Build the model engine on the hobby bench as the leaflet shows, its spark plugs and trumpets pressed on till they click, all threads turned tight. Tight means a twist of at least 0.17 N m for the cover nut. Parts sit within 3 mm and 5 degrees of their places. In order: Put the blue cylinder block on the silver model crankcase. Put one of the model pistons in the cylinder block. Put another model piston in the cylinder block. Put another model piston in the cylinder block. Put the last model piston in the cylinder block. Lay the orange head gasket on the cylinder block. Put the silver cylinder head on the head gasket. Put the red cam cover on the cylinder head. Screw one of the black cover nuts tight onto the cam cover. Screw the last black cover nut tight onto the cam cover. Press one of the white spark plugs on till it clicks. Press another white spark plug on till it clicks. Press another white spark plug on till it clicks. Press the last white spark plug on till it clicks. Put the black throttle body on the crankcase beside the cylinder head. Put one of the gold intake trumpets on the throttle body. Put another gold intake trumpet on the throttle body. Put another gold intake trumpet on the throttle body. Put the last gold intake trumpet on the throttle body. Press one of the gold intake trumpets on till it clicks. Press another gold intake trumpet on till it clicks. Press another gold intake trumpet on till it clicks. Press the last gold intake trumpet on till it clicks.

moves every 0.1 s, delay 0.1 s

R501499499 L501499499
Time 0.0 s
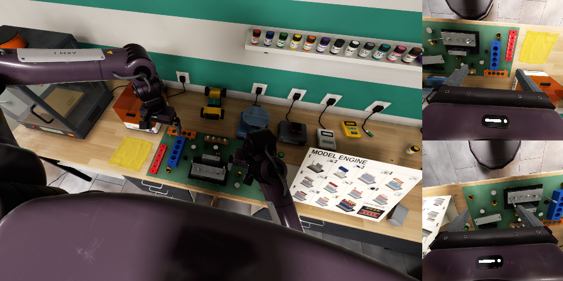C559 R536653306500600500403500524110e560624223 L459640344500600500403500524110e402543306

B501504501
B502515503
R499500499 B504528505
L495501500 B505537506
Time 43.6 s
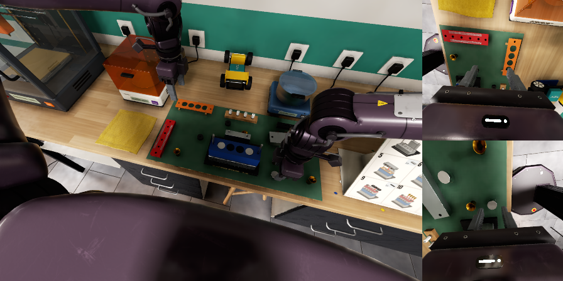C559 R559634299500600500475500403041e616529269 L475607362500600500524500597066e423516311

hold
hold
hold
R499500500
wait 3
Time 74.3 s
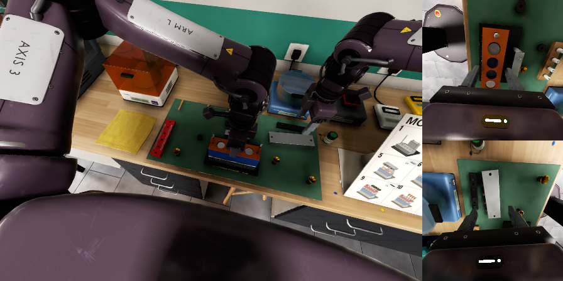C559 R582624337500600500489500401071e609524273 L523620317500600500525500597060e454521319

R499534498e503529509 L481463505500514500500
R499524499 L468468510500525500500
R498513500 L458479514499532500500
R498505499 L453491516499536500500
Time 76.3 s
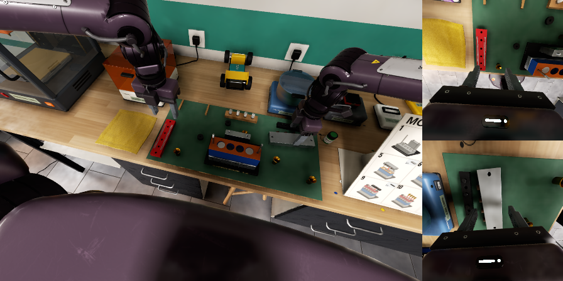C559 R582637337500600500489500401071e611534276 L468606337500600500597500476057e406514300

R501514499
R500511499
R500508499
R500504499
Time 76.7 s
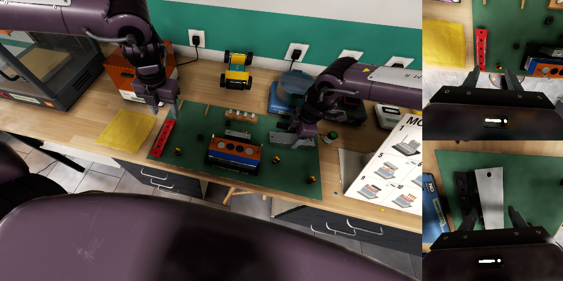C559 R582643337500600500489500401071e610537277 L468607337500600500597500476057e406514300

R500502499
hold
hold
R500499499500499500472
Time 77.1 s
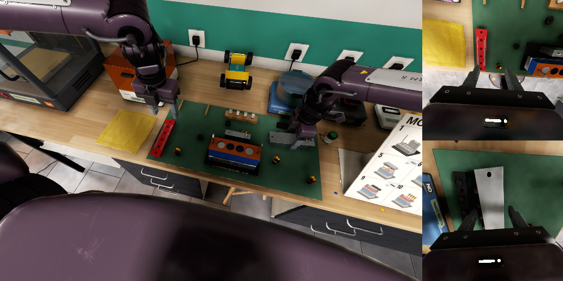C559 R582643337500600500489500401071e610538277 L468607337500600500597500476057e406514300

hold
hold
hold
hold
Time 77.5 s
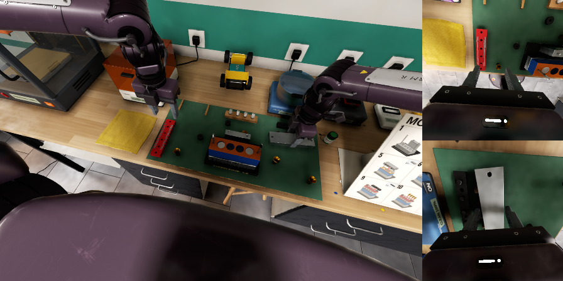C559 R582643337500600500490500400050e610538277 L468607337500600500597500476057e406514300

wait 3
R500499499500501500490
R500498499
R500491498501500500500
R498481498501497500500
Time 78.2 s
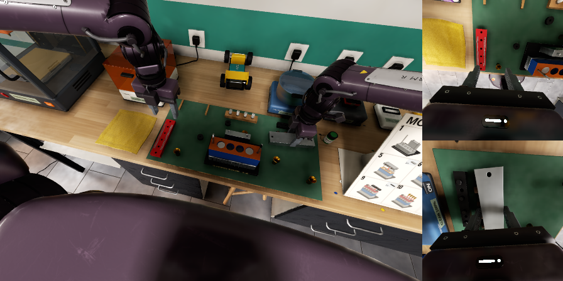C559 R582643337500600500489500401050e610537277 L468607337500600500597500476057e406514300

R493468497500490500500e498481497
R486457495500481500500e495474497
R478453492500470500500e492471497
R473454490500461500500e489470497
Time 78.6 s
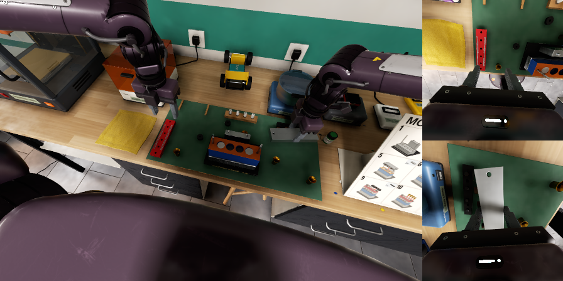C559 R578629335500600501511501401050e610527274 L468607337500600500597500476057e406515300

R471455489500458500500e487470497
R470456489500457500500e485471497
R470461489500457500500e484474498
R471469489500457500500e483478499
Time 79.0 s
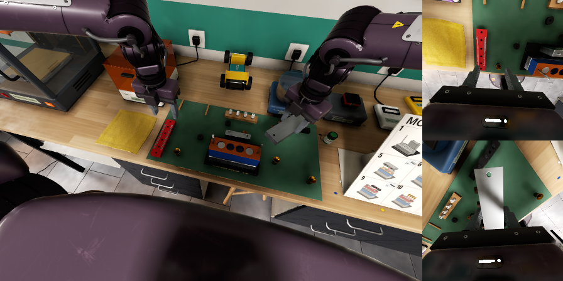C559 R565610331500600500569500427050e604514272 L468607337500600500597500476057e406514300

R471481489500457500500e483483502
R471492489500456500500e483488505
R471498489500456500500e483491506
R471499489500457500500e482491506
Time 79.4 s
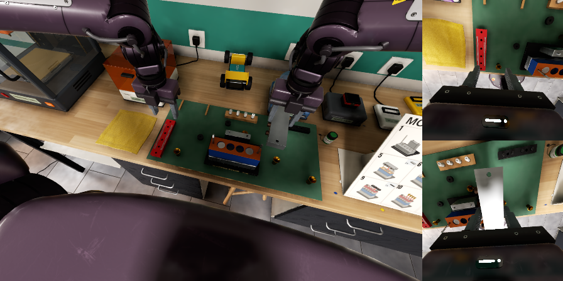C559 R552603327500600500599500486050e598507272 L468607337500600500597500476057e407515300

R470499489500457501500e481491506
R470498489500457501500e480491505
R471498489500457500500e479492505
R472499489500457500500e478492504
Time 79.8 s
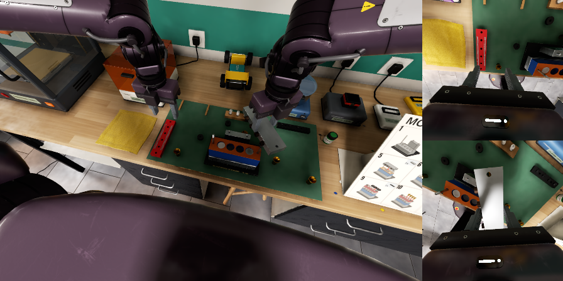C559 R539603322500600500587500550050e589503274 L468607337500600500597500476057e407515300

R471499489500457500500e478491503
R472498489500459501500e478492503
R477498491500467501500
R485499493500476500500
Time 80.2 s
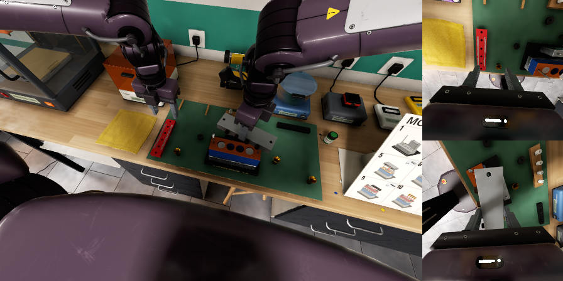C559 R527603318500600500541500591050e580499275 L468607337500600500597500476057e407514300

R493503496500487500500
R498505498500495501500
R500504499
L501499499
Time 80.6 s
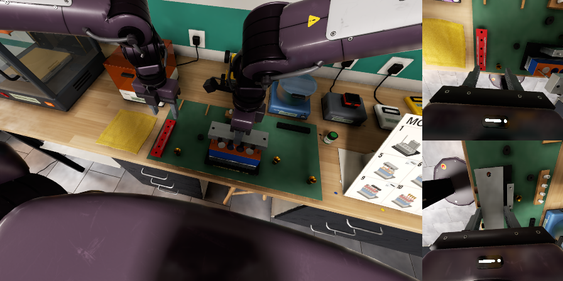C559 R524605317500600499524501597050e579499276 L468607337500600500597500476057e407514300

hold
hold
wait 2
R502499498
hold
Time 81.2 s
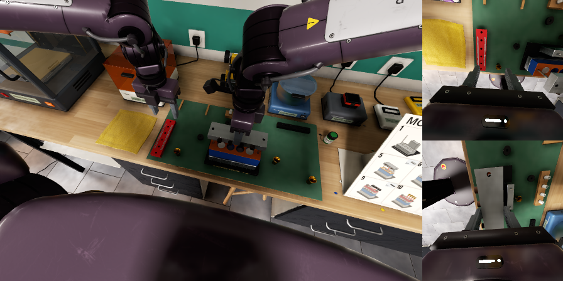C559 R524605317500600500524501597050e579499276 L468607337500600500597500476057e407514300

R502498498
hold
hold
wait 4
R500500499501500499500
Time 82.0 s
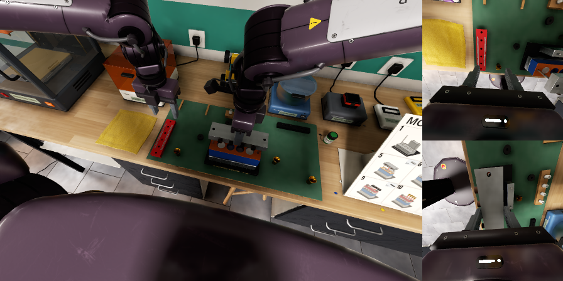C559 R524605317500600499524501597050e579499276 L468607337500600500597500476057e407514300

R500502499
R501503499
R501503499
R501503499
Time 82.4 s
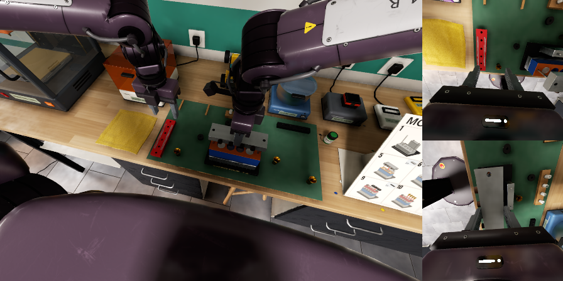C559 R524607317501600500524500597050e578500277 L468607337500600500597500476057e407514300

R501503499
R501502499
R500501499
hold
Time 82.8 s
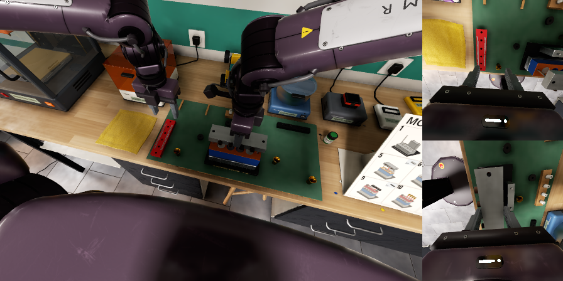C559 R524609317501600500524500597050e578501278 L468607337500600500597500476057e407514300

R501499498
hold
hold
R501505499
R501512499
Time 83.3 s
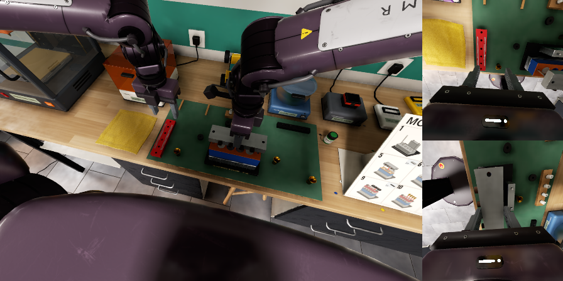C559 R524610317501600500524500597050e578501278 L468607337500600500597500476057e407514300

R500516499
R500517499
R500517499
R501514499
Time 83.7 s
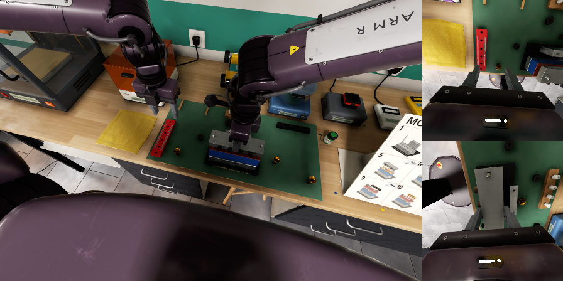C559 R524618317501600500524500597050e577506282 L468607337500600500597500476057e407514300

R501508499
R500503499
hold
hold
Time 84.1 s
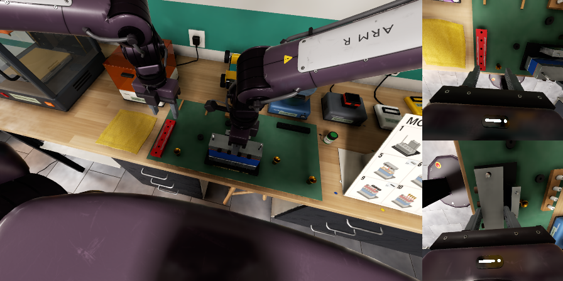C559 R524620317500600500524500597050e576507283 L468607337500600500597500476057e407514300

R501500499500500500512
hold
hold
hold
hold
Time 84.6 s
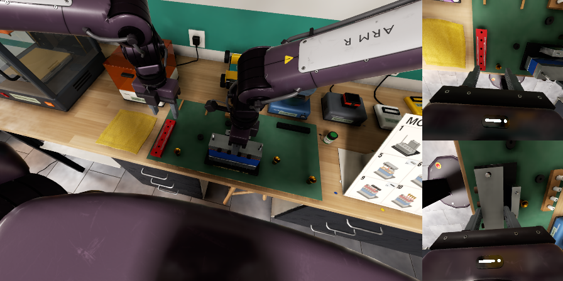C559 R524621317500600500524500597050e577507283 L468607337500600500597500476057e407515300

hold
hold
hold
hold
L501495499
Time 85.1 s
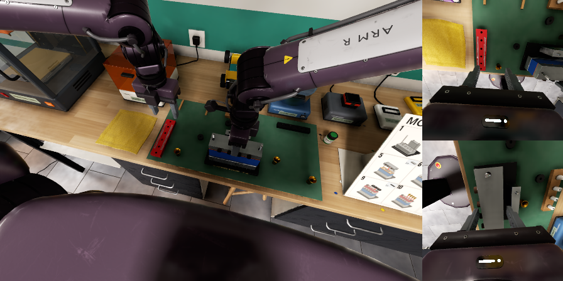C559 R524621317500600500524500597062e577507283 L468607337500600500597500476057e407514300

L500492499
L496494500
L490500501
L480509504
